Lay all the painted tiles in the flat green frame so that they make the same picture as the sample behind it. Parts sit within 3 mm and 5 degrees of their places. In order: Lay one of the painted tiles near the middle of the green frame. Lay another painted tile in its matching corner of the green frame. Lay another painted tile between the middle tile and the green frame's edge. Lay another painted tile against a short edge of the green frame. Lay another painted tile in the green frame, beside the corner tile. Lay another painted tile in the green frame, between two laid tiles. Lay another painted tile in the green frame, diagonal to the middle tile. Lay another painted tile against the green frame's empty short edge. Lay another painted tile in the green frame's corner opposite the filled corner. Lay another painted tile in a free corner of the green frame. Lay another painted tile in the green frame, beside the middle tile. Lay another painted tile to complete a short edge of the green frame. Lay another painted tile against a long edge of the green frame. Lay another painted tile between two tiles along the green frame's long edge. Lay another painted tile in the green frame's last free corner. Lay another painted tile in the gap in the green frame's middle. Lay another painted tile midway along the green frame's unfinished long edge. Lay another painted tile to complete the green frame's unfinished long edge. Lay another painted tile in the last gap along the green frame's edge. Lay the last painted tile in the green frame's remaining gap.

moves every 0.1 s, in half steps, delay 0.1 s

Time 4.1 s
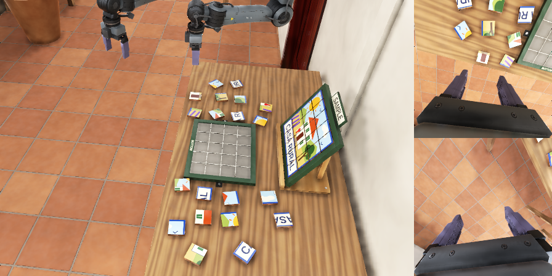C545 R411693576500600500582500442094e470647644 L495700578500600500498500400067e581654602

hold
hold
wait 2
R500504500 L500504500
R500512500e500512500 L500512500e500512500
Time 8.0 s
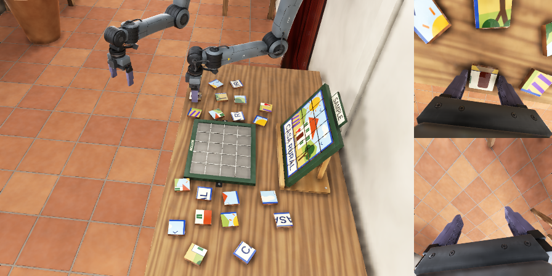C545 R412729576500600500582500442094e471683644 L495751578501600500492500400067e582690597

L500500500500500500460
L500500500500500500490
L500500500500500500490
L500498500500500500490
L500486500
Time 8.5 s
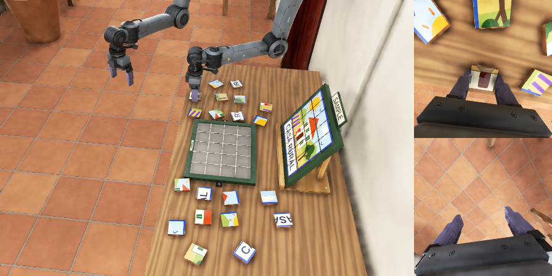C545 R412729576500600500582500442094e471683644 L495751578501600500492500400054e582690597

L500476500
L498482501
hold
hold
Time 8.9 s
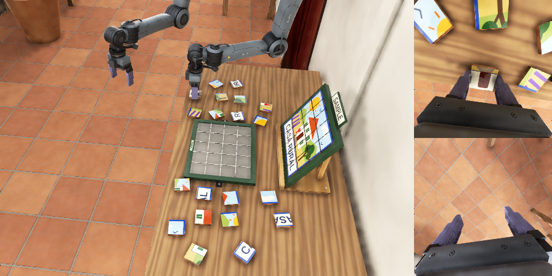C545 R412729576500600500582500442094e471683644 L495748578501600500492500400054e582690598

hold
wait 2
L503484490500488500500
L508468476500474500500
L513470456500456500500
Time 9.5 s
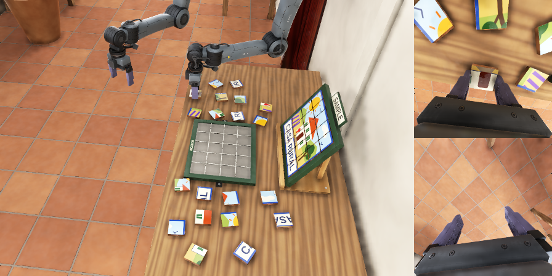C545 R411729576500600500582500442094e471683644 L495745577500600500499500400054e582690599

L515480438500436500500
L520488424500422500500
L521492417500414500500
L524496413500410500500
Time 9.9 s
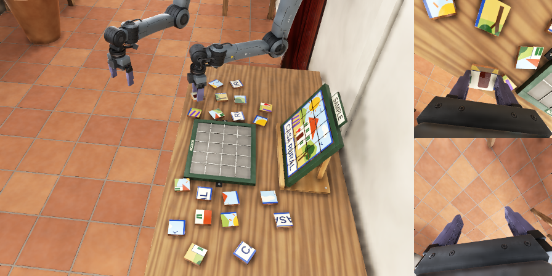C545 R411729576500600500582500442094e471683644 L499741562500600501549501413054e582690597

L524498413497408499500
L522500414497410499500
L522500412500410500500
L522500414500410500500
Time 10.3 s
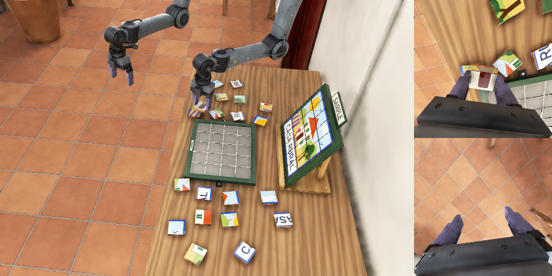C545 R412729576500600500582500442094e471683644 L505741543500600501594500466054e580689590

L522498414498410501500
L522498414498410501500
L522500414500410500500
L522500414499410498500
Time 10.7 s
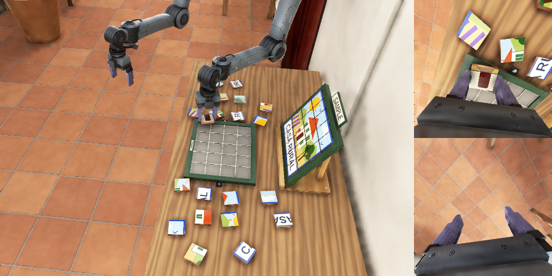C545 R412729576500600500582500442094e471683644 L510741523499600501593500535054e575687582

L522498414499410498500
L523500411500410500500
L523502416498412501500
L519502428497426499500
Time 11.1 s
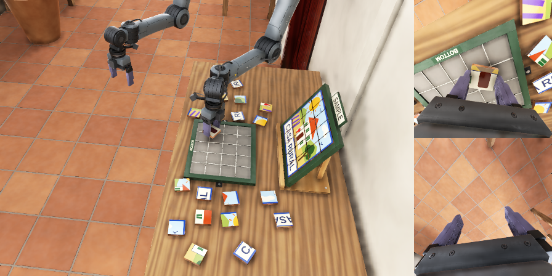C545 R412729576500600500582500442094e471683644 L515741504499600501548500588054e567681572

L515504445499442498500
L510504464500462500500
L505504481500480500500
L502506493
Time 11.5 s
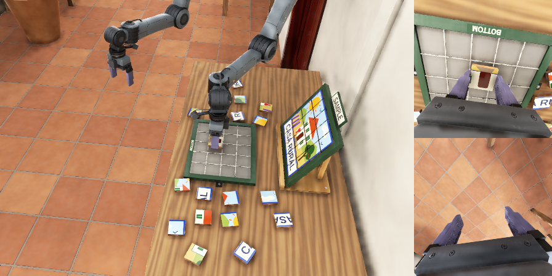C545 R411729576500600500582500442094e471683644 L518742493499600500512500599054e563677566

L499506498498498501500
L500504500
hold
hold
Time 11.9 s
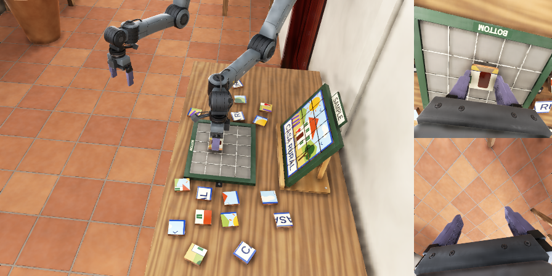C545 R411729576500600500582500442094e471683644 L518743492499600500508500600054e562677566

hold
L498502501
L496506501500502500500
L496510501
L498514501
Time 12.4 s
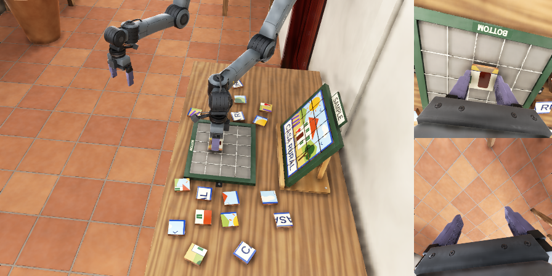C545 R412729576500600500582500442094e471683644 L517744493499600500509500600054e562677566

L500518500
L500518500
L500512500
L500508500500500500513
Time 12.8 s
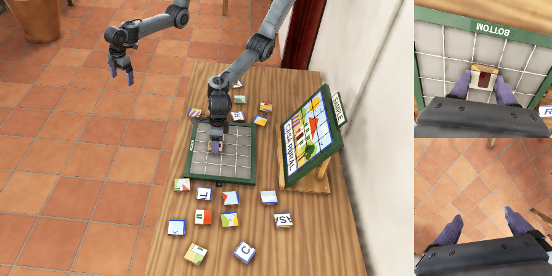C545 R412729576500600500582500442094e471683644 L517748493499600500509500600054e560676567

hold
hold
R500500500
L500498500
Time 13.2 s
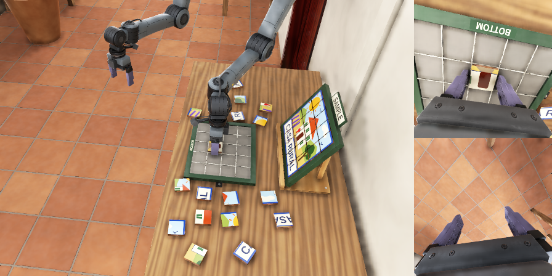C545 R411729576500600500582500442094e471683644 L517749493499600500509500600067e560676567

L500484500
L501472502500502500500
L509472507500510500500
L522478517500522500500
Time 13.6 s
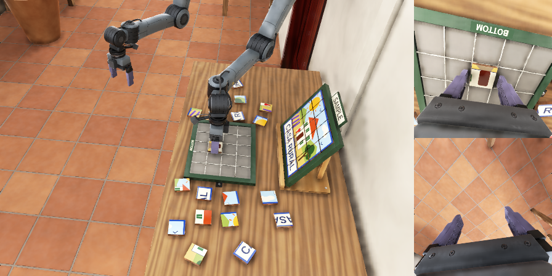C545 R411729576500600500582500442094e471683644 L517744493499600500511500599067e563678567

L541486533499542498500
L556490549501560497500
L569494561502574499500
L575498567500582500500
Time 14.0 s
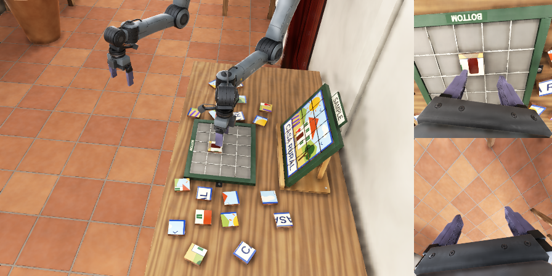C545 R412729576500600500582500442094e471683644 L527741502500600500546500589067e579686576

L579500570500584500500
L579500570502584499500
L578502568502584499500
L578502568500584500500
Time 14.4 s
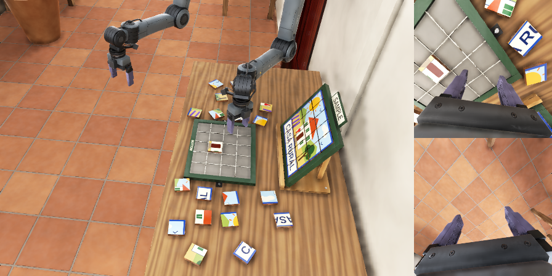C545 R412729576500600500582500442094e471683644 L545740517500600500591500542067e595690594

L579502570500586500500
L576502567501582497500
L565502556499570498500
L549502543500556500500
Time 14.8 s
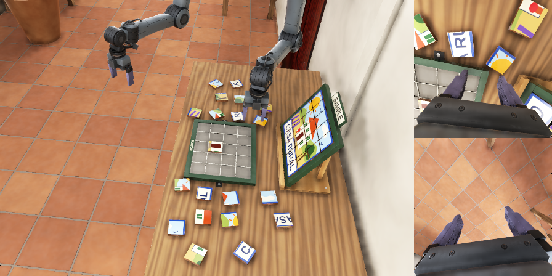C545 R412729576500600500582500442094e471683644 L560741531500600500599500486067e602689610

L532504528502536499500
L517504515502518499500
L507502506500508500500
L501502502
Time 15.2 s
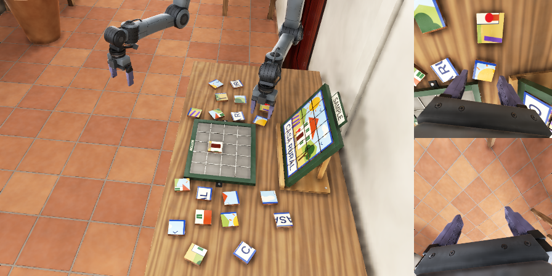C545 R412729576500600500582500442094e471683644 L568741538500600500590500457067e603687621

L500502500
hold
hold
hold
L501520497500498500500
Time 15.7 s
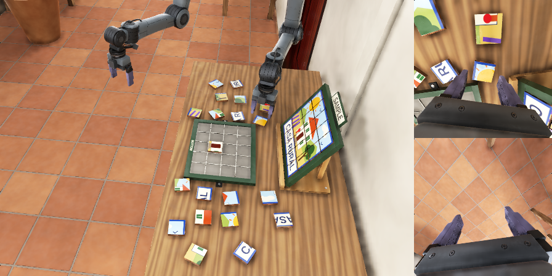C545 R412729576500600500582500442094e471683644 L568742538500600500590500456067e603687621

L500538496
L500538496500498500500
L501532497
L499522498
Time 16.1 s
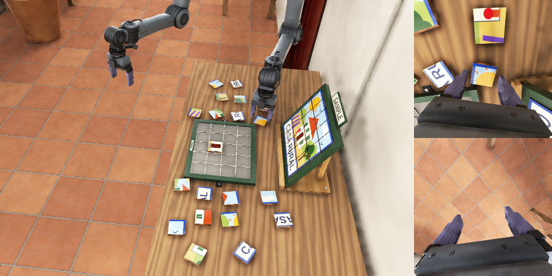C545 R412729576500600500582500442094e471683644 L568749537500600500591500458067e602688621

L500512500500500500460
L500504500500500500460
L500500500500500500460
hold
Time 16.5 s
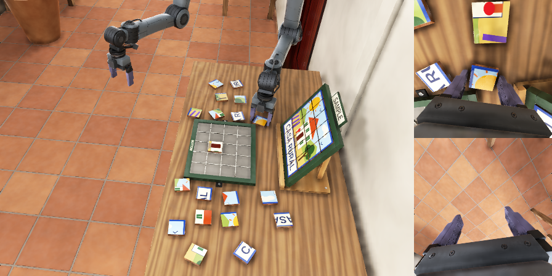C545 R412729576500600500582500442094e471683644 L568751537500600500591500458067e602688620

hold
L500500500500500500460
L500498500500500500490
L500486500500500500490
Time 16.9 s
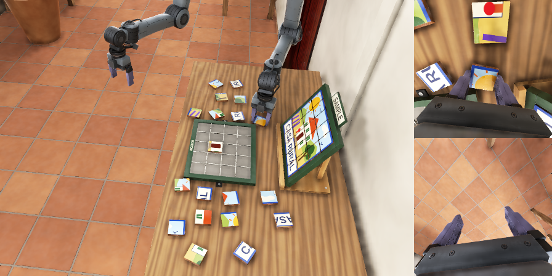C545 R412729576500600500582500442094e471683644 L568751537500600500591500458054e602688620

L499472498500502500490
L495466493500510500500
L489466489500522500500
L477470479500540500500
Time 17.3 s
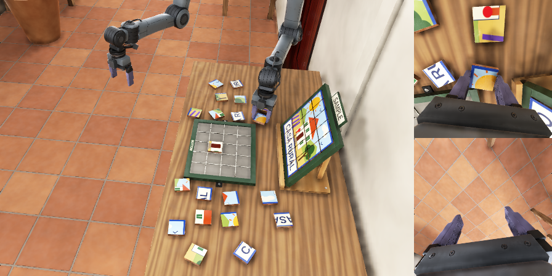C545 R412729576500600500582500442094e471683644 L567745536500600500588500453054e602688619

L467478470500556500500
L460486462500570500500
L456492459500578500500
L454498458500580500500
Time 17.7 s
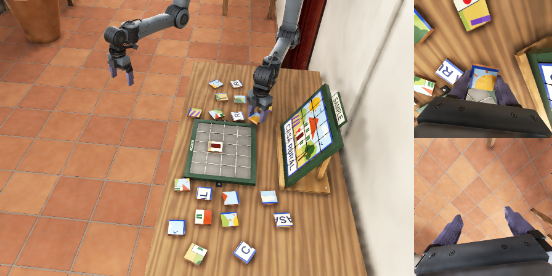C545 R412729576500600500582500442094e471683644 L560741529500600500557500418054e596690610

L456502459500578500500
L463506465500568500500
L470510473500554500500
L481510484498534501500
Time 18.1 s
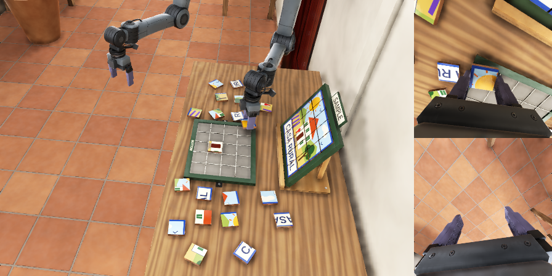C545 R411729576500600500582500442094e471683644 L551742521501600500504500400054e590690600

L490508491499518503500
L497508497
L500504500500502500500
L500500500
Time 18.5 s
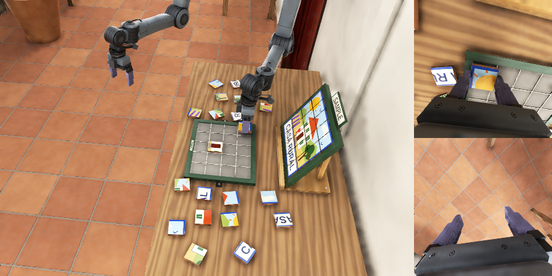C545 R412729576500600500582500442094e471683644 L549744519500600500491500400054e589690599

hold
hold
L500508500
L501516497500502500500
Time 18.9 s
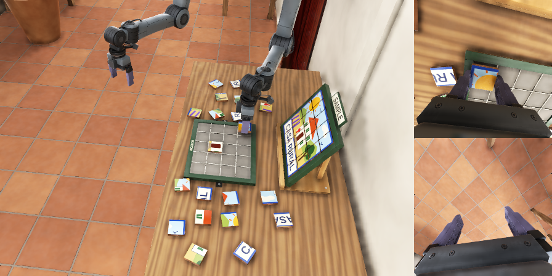C545 R412729576500600500582500442094e471683644 L549744519500600500491500400054e589690599

L502518499
L500514500
L500510500
L500506500500500500512
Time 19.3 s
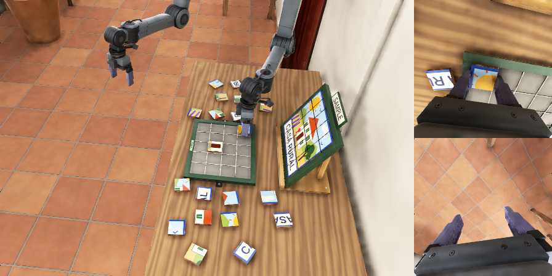C545 R412729576500600500582500442094e471683644 L549748519500600500490500400054e591690598

L500504500
hold
hold
hold
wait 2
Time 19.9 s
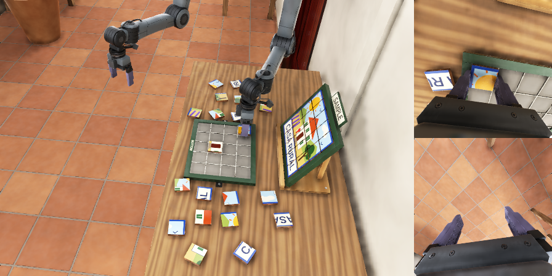C545 R412729576500600500582500442094e471683644 L549748519500600500490500400054e591690598

hold
L500496500
L500484500
L499474503
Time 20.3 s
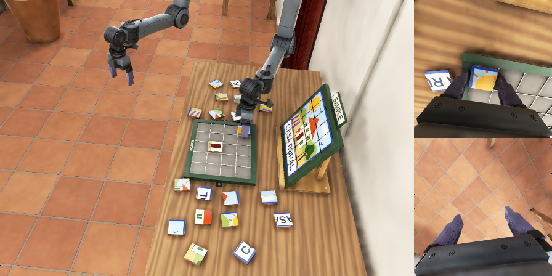C545 R412729576500600500582500442094e471683644 L549748519500600500490500400066e590690598

L495472515500496500500
L493478533500490500500
L488484563500480500500
L481490585500474500500
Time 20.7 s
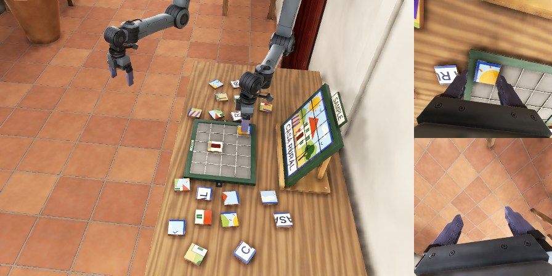C545 R411729576500600500582500442094e471683644 L548742524500600499496499400066e592690605

L482496586502474499500
L484498575502478499500
L488500547500486500500
L494502524500492500500
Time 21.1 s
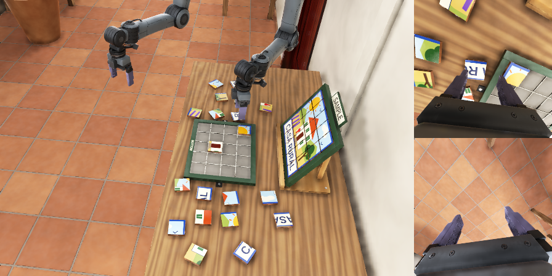C545 R412729576500600500582500442094e471683644 L544741540500600500513500401066e598690612

L497504510
hold
L500502500
hold
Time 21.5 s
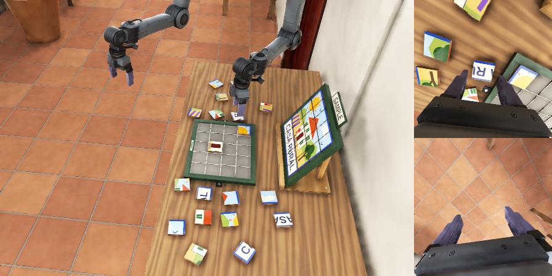C545 R412729576500600500582500442094e471683644 L543742544500600500516500401066e600689613

hold
L500518500
L500538500
L500540500500498500500
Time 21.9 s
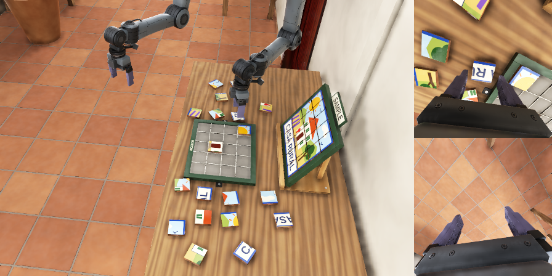C545 R412729576500600500582500442094e471683644 L543746544500600500516500401066e601689613

L500532500
L500522500
L500512500500500500460
L500504500500500500460
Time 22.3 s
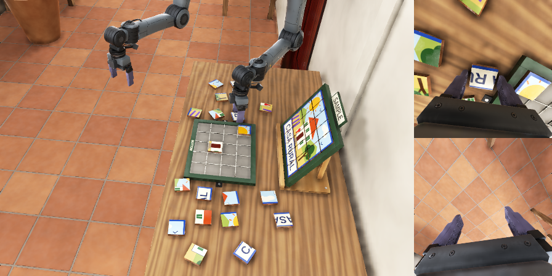C545 R412729576500600500582500442094e471683644 L543751544500600500517500402066e602689611

L500500500500500500460
hold
L500500500500500500460
L500500500500500500490
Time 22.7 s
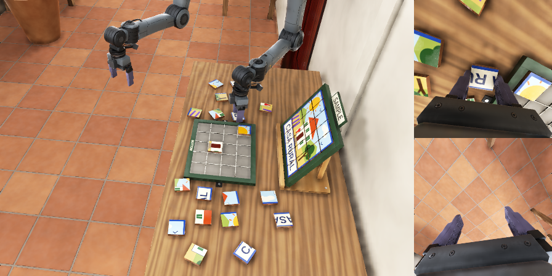C545 R412729576500600500582500442094e471683644 L543751544500600500517500402054e602689611

L500498500500500500490
L500486500500500500490
L500474500
L493466494500490500500
L486464486500474500500
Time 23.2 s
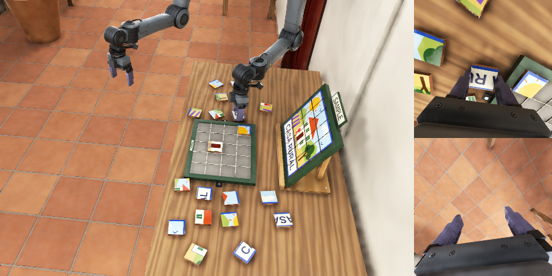C545 R412729576500600500582500442094e471683644 L543748544500600500517500402054e602689612

L476470471500454500500
L467480459500434500500
L461486449500418500500
L455492445500410500500
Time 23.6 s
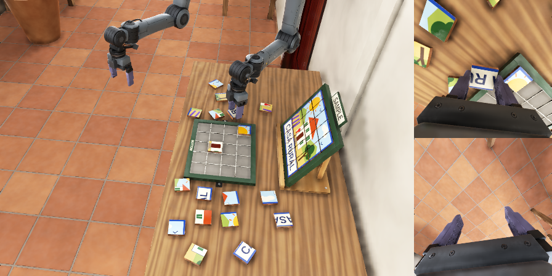C545 R412729576500600500582500442094e471683644 L537741537500600500557500418054e595690603

L454496443500408500500
L454498443498408501500
L455498445498406501500
L455498445500406500500
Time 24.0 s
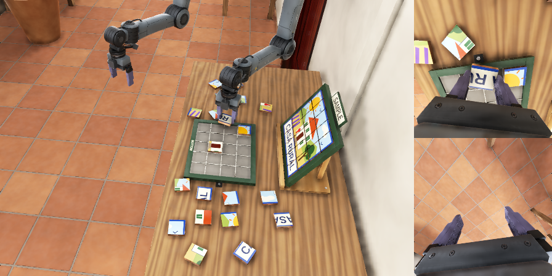C545 R412729576500600500582500442094e471683644 L528741525500600500594500467054e589690592

L452498443500406500500
L452498443498406501500
L454500443498408501500
L455500445500408500500
